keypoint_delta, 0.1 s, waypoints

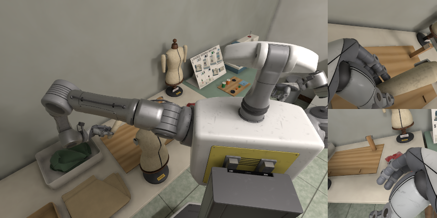R 591 699 791, -59 64 -50, -58 11 81, 47, tips 13 19 134, 25 83 135, 7 82 135, -11 43 71. L -338 828 696, 90 40 17, 34 -39 -86, 22, tips 15 -31 136, 25 -69 136, 6 -70 137, -11 -43 72. Base. Camera 1063, -2 69 73, 100 3 0

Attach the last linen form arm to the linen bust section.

R500500500498501503503500496t500499500i500500500m500500500r500500500 L512495465507464479529452458t503484496i499512497m500506498r500500500 B500500499
